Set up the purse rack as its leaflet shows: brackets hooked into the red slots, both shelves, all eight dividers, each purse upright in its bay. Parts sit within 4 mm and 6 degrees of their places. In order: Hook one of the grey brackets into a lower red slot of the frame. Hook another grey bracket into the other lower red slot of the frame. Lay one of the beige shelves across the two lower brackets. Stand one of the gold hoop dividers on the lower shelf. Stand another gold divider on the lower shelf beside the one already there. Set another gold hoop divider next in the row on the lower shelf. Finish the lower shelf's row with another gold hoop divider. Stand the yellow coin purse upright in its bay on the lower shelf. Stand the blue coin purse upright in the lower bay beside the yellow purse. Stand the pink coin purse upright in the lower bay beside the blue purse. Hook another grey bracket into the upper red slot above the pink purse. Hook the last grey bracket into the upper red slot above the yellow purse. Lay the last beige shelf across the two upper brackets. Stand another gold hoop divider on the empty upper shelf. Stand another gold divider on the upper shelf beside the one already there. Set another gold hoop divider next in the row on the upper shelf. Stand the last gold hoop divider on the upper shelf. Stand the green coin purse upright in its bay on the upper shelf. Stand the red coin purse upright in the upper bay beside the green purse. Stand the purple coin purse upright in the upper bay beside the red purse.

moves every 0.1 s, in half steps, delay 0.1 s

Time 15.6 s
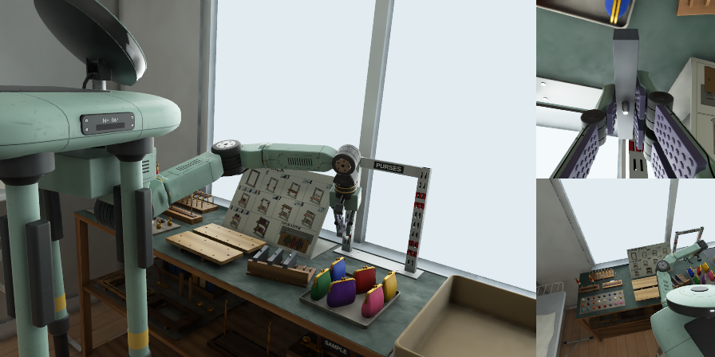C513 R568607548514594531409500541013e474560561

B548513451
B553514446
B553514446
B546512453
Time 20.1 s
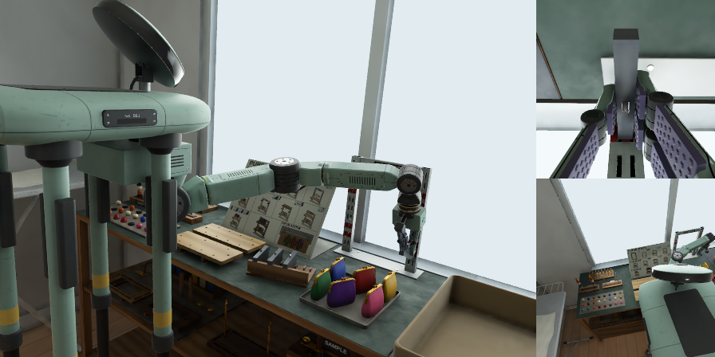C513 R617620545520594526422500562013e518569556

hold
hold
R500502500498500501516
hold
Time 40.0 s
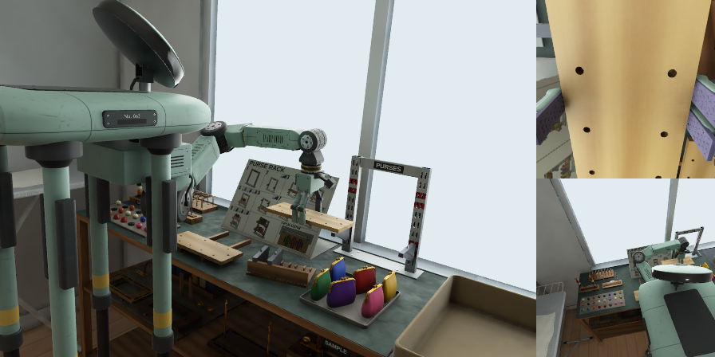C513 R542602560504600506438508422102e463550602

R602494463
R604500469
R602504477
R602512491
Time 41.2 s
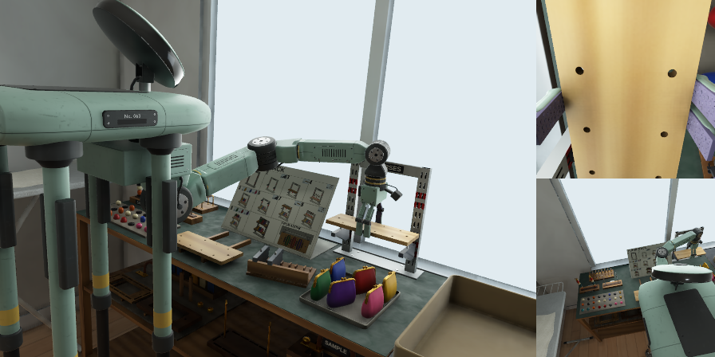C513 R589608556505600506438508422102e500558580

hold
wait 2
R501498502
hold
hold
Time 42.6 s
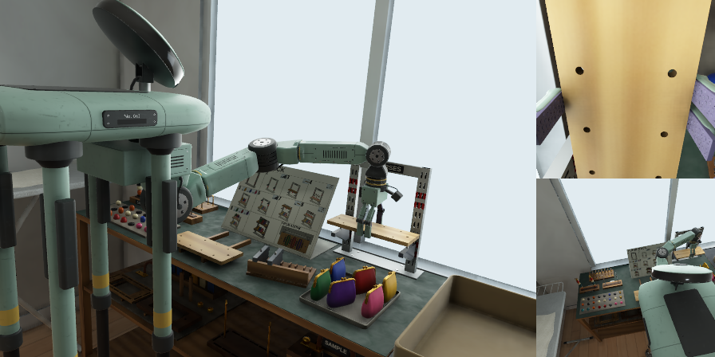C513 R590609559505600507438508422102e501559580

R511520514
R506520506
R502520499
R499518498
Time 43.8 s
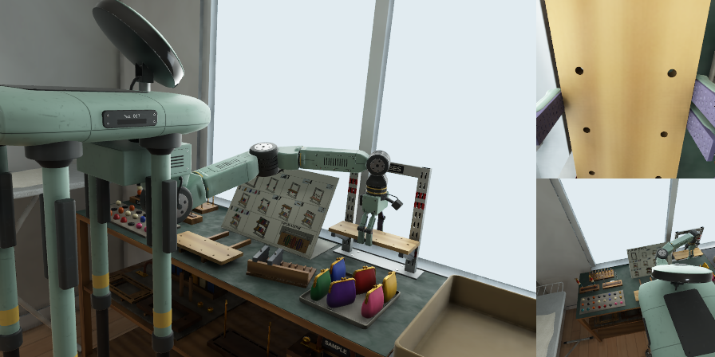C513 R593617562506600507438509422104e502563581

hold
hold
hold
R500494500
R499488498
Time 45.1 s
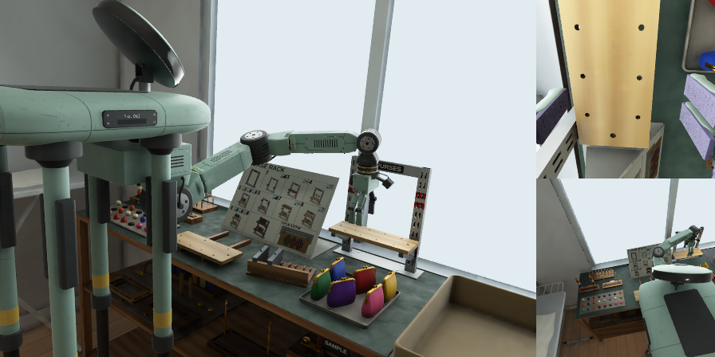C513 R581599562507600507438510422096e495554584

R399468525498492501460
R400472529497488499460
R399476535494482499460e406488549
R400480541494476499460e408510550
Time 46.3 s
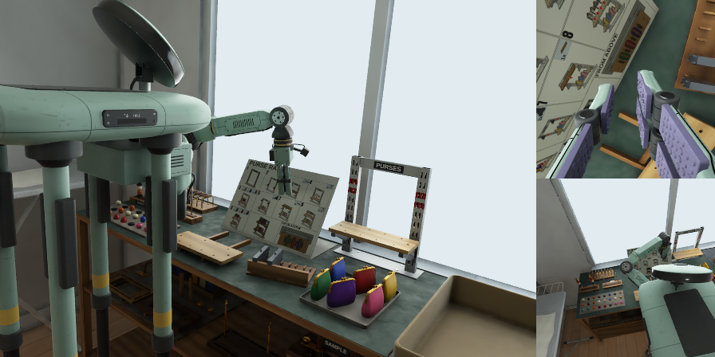C513 R521588588513599504480507402021e430552608

R417504570498470494500e395508482
R416506573498470494500e402518480
R419508577498470494500
R423510576500472496500
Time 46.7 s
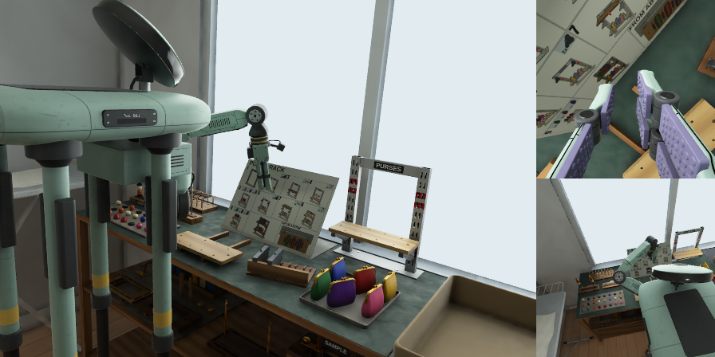C513 R501589605517598506506505400021e407556605

R425512575500472496500
R425514579500470496500
R426516581498470494500
R429518582501470494500
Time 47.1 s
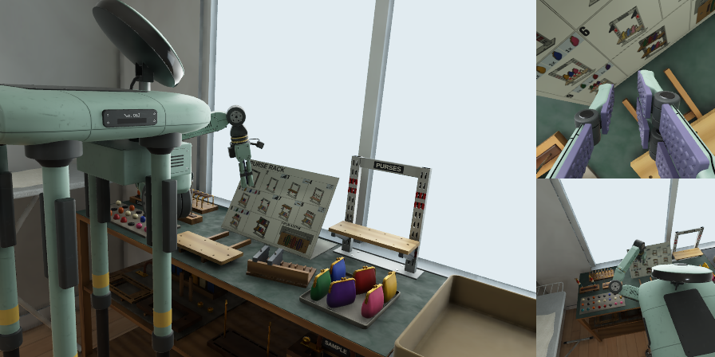C513 R487591619519598508524504403021e391562599

R432520582501470494500
R435518583501472494500
R434522586503472493500
R435524587504470495500
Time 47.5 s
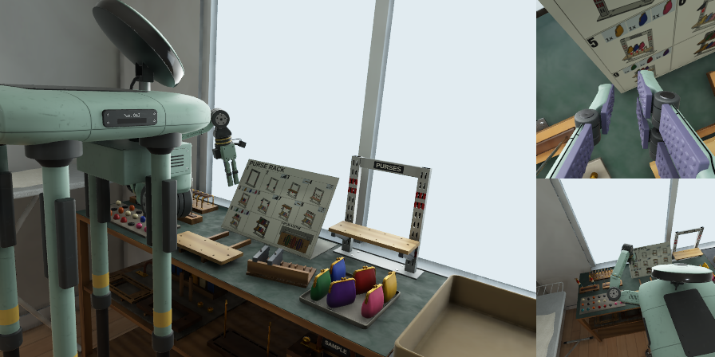C513 R470595639522597513547502412021e381567594

R438526588504470495500
R439528587504470495500
R444530586504472495500
R446532590504472495500
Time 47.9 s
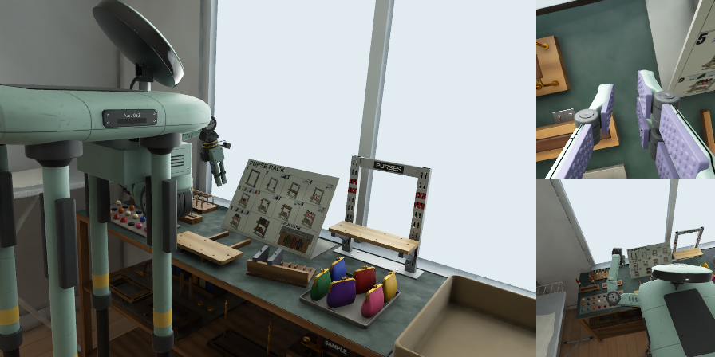C513 R458600655522596519563501423021e376572591

R452534591504474495500
R457536588504478495500
R462538582503484498500
R474534570
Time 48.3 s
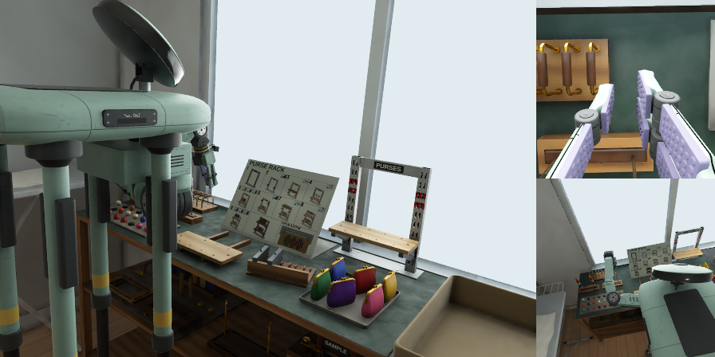C513 R445609676522594525578499437021e377576593

R485526548503498501500
R492516529
R499506513
hold
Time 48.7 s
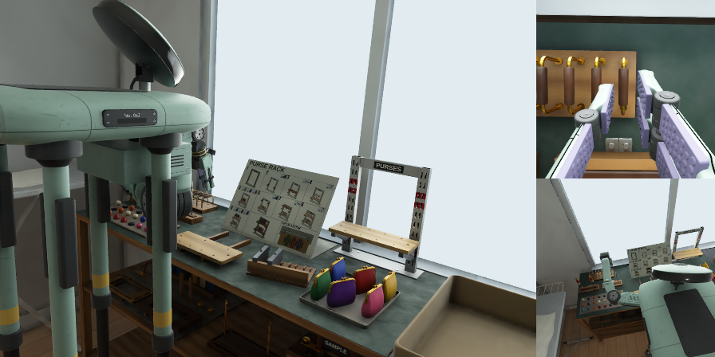C513 R442614685521594527579500438021e380578596

hold
R502500499
hold
hold
R501508502
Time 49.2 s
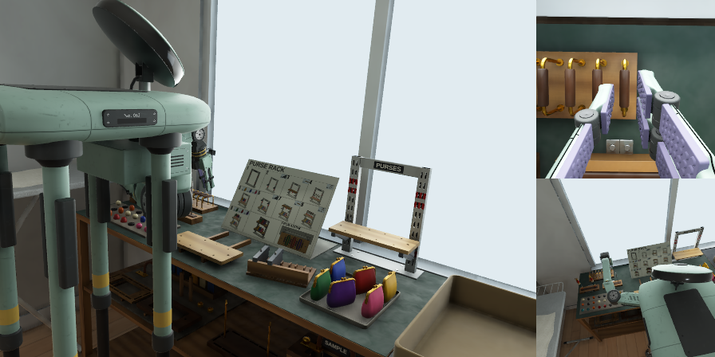C513 R442614686521594527579500438021e381579596

R502518503
R503534505e502524503
R503544505
R502548503
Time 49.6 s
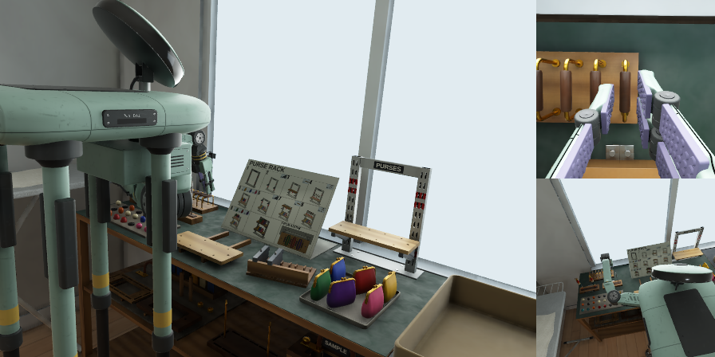C513 R442619686521594527579500438021e381581596

R499542503
R500530500
R500520500
hold
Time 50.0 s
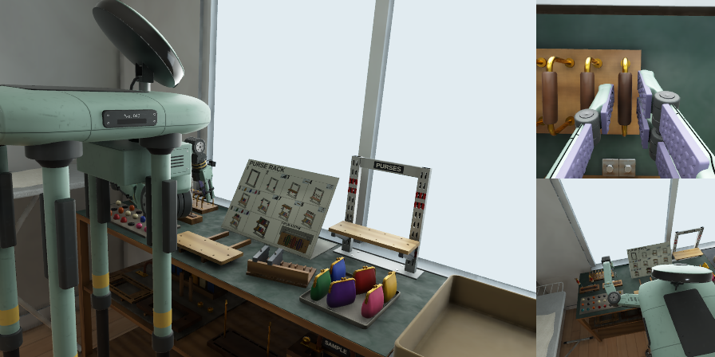C513 R442627687521594527579500438021e380586596

hold
R500500500500500500479
hold
hold
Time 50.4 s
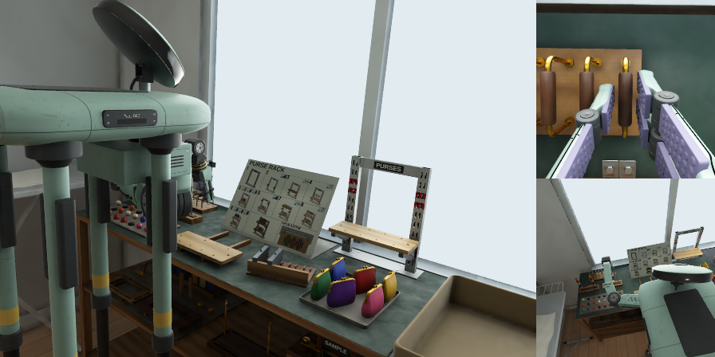C513 R442628687521594527579500438018e380586596

hold
hold
hold
hold
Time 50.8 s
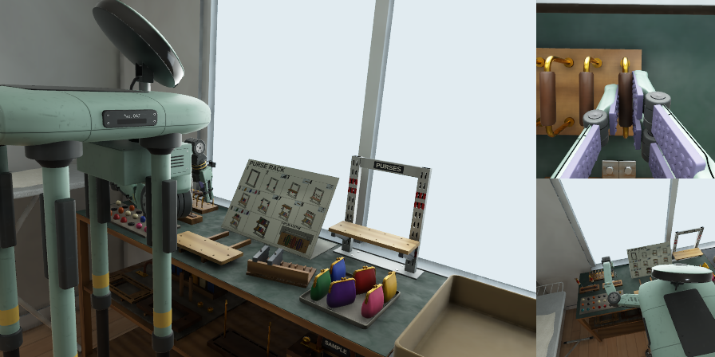C513 R442628687521594527579500438010e380586596

hold
hold
hold
R500496500
R500492500
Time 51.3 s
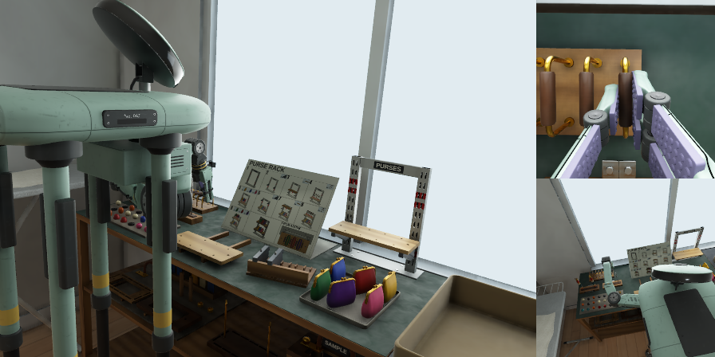C513 R442628687521594527579500438010e380586596

R500482500
R499472498
R498456494
R500444486
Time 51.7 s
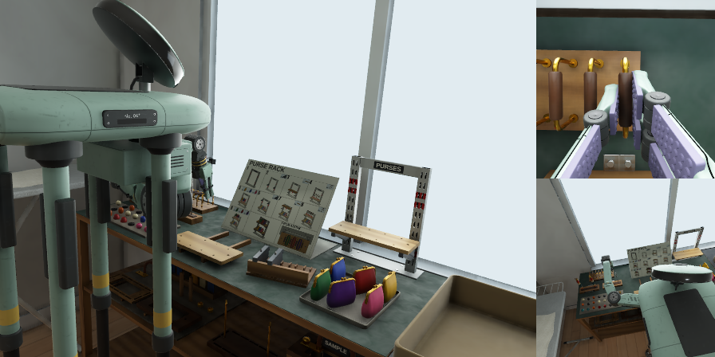C513 R442624687521594527579500438010e380584596

R502432470
R508424454
R518430436
R527434420
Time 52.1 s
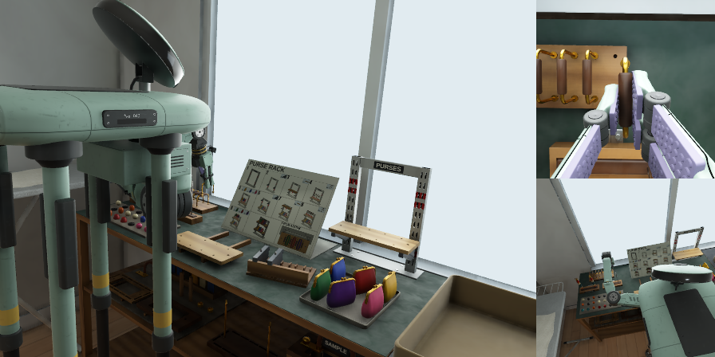C513 R444608679521594528579500439010e378577594

R533446414
R540452407
R546458406
R550464408e497478492
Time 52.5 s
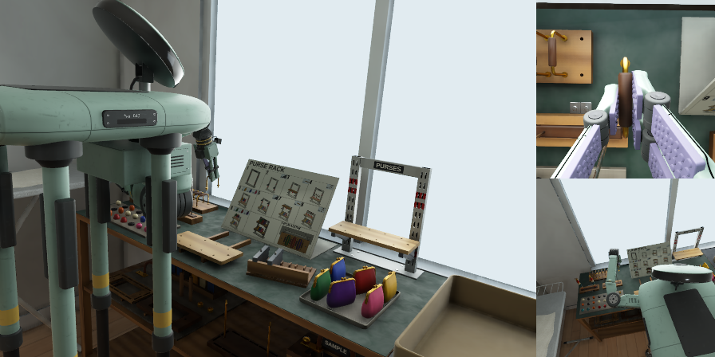C513 R451597660521594528579501439010e374571589

R553468406e502478496
R556470406e506476498
R559472407
R563476409
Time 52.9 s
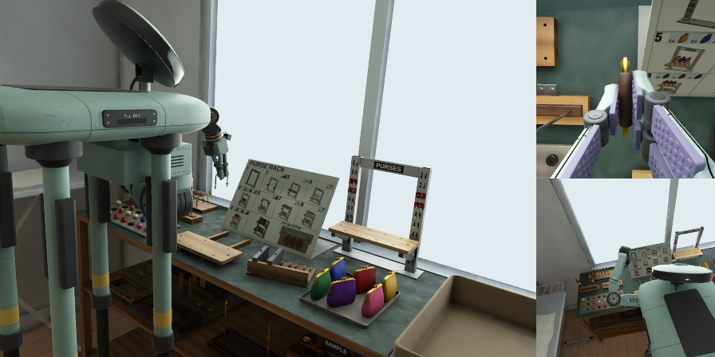C513 R463590640521594528579501439010e373565587

R567480409
R567482412
R569482412
R572484413
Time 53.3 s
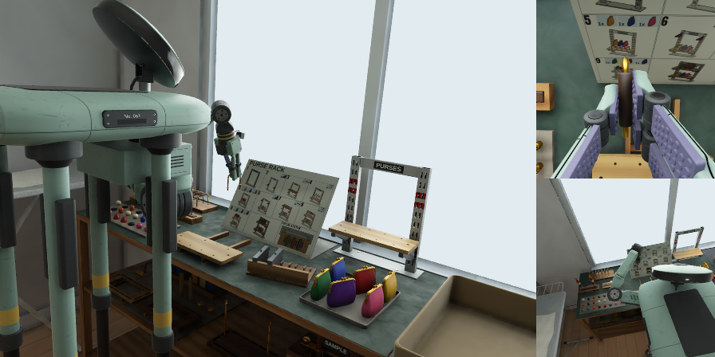C513 R477585621521594528579501439010e379557589

R574486416
R574488419e569474534
R577490419e583488544
R579494423e596492545
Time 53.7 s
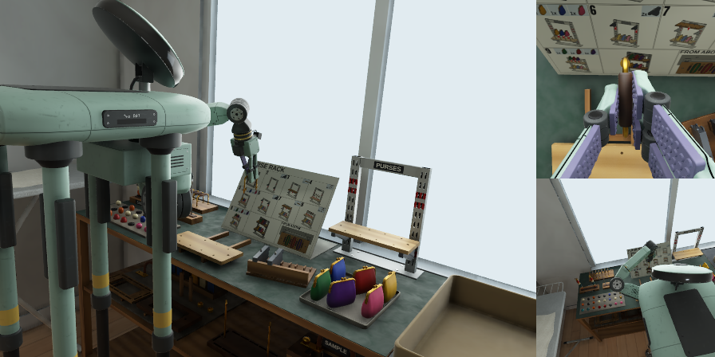C513 R493582603521594527579501439010e391548594

R581496426e603488538
R584496427e605478525
R586496427e615486523
R588498429e621492517
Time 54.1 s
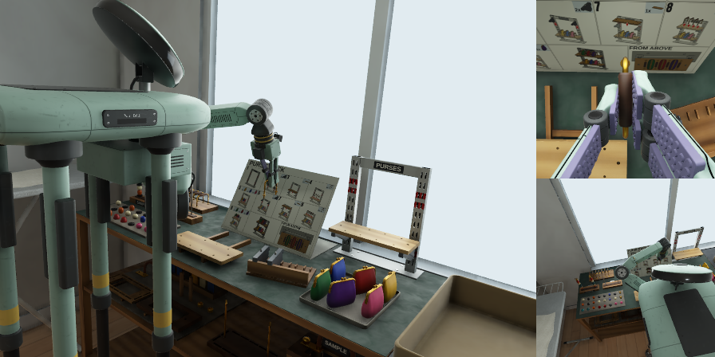C513 R511581587520594527579501439010e413545602

R589502435e623504513
R588502438e619498499
R591504439e610490486
R593504442e616506484
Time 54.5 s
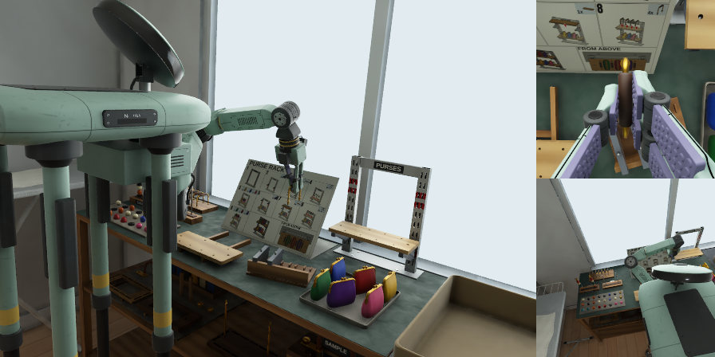C513 R530582573520594527579501439010e440544604

R596508445e615512478
R601512449e605504468
R600512452e597498459
R600512456501502497500
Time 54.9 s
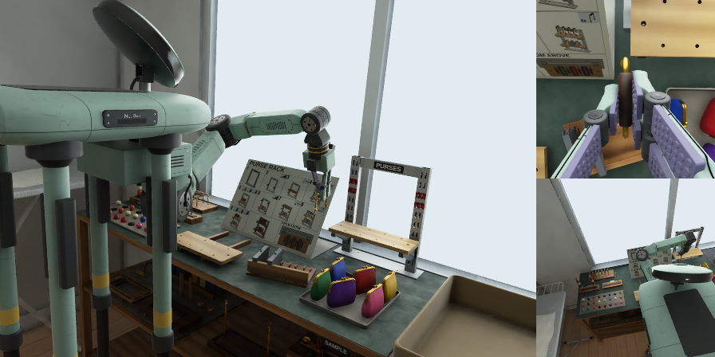C513 R551583562520594527579501439010e465544599

R605514460
R608516464
R605516468
R605518475
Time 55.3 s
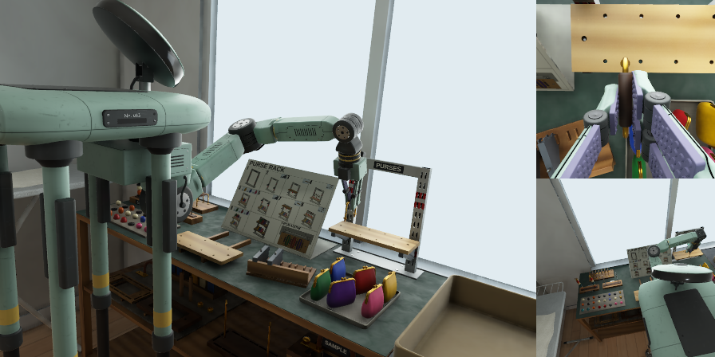C513 R571586554520594527579501438010e485545588

R607520478
R608522483
R597520487
R583518492
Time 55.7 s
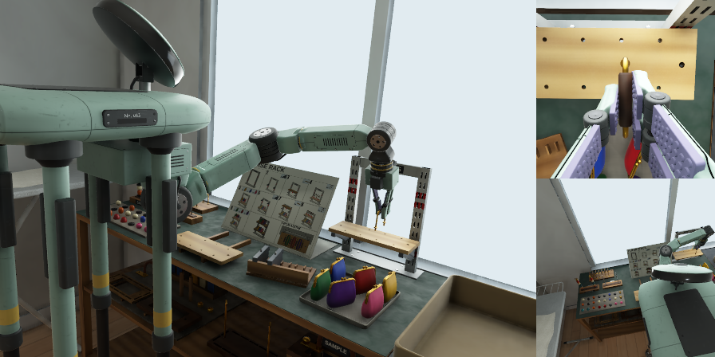C513 R596591548520594527579501438010e502550573

R560514497
R536508500
R518502505
hold
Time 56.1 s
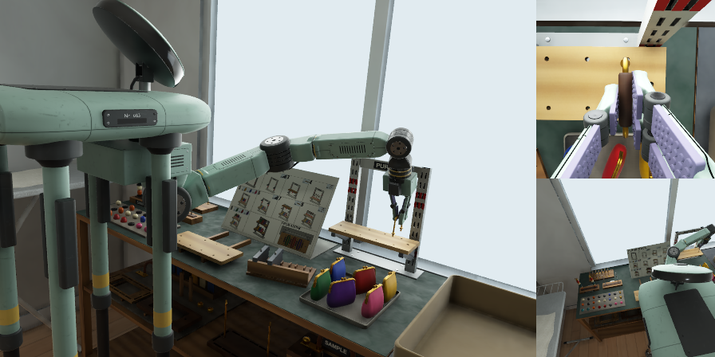C513 R607594547521594527578500438010e511554562

hold
hold
R501506502
R502512503
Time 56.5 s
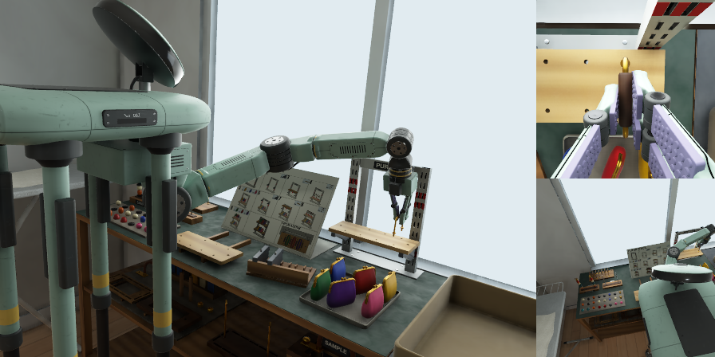C513 R608594548521594527578500438010e511554561

R503520505501500497500
R505524504
R502526503
R500524500500502500500
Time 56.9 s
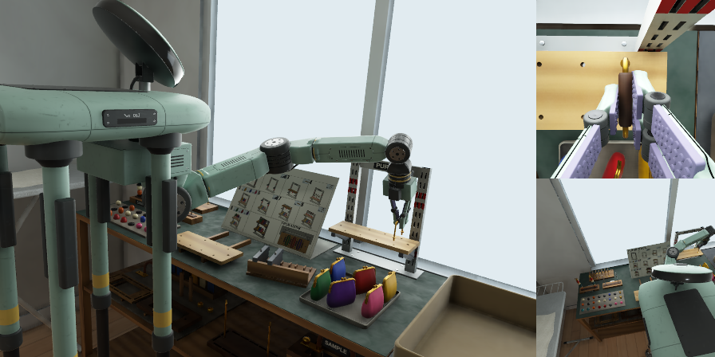C513 R608598549522594527578499438010e511556563

R500520500
R500518500
R500514500
R500508500
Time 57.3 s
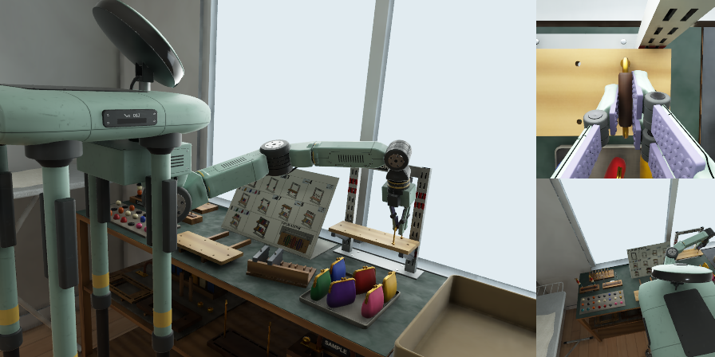C513 R608603549523594527578499437010e511558565

R500504500
hold
hold
R500504500500500500511
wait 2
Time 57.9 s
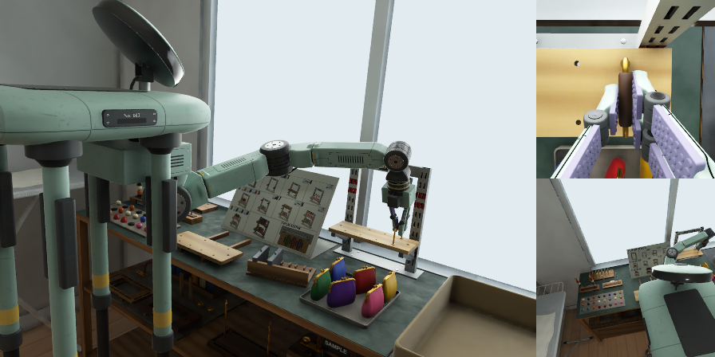C513 R608603549523594527578499437011e511558565

hold
hold
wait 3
R500494500
R500484500
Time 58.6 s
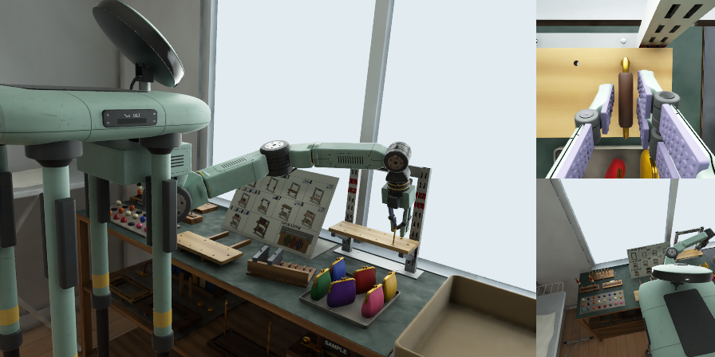C513 R608604549523593527578499437021e511558565

R499468498
R492456498
R479444504
R463442512
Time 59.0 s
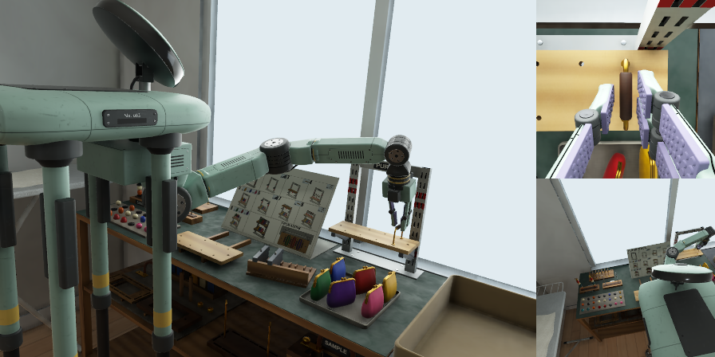C513 R608597548523594527578499437021e511555564

R441450526
R422464538
R409478551
R403488556e420488583
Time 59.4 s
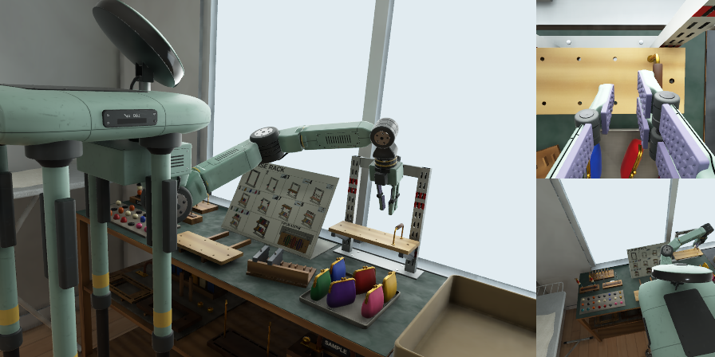C513 R596587553524593527578499437021e501548573

R404494557
R405498559
R405500559499498503500
R405502559
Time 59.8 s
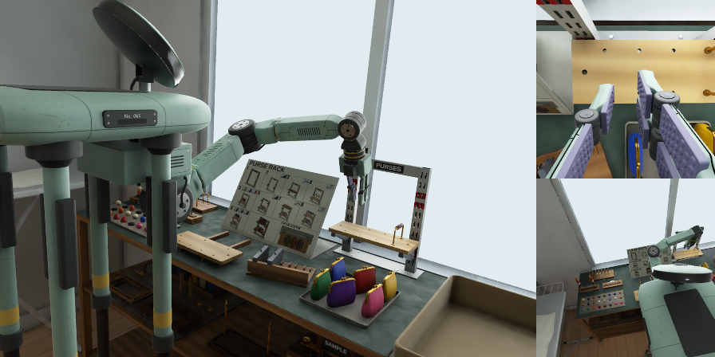C513 R575585565524593527578499437021e482546590

R404502562
R406504561
R404506565e401516542
R405506564e401522538
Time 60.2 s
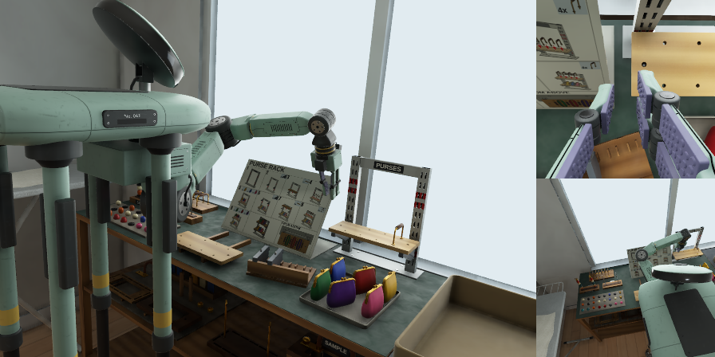C513 R555585578523593527578499438021e461545601

R406506565
R408508564
R408508564
R406508565
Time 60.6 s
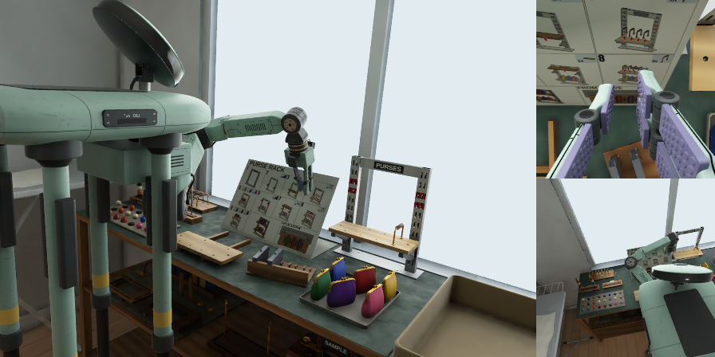C513 R535586591523593527578499438021e439550607

R408510567
R409512566e405542500
R409512569
R412512566499500503500
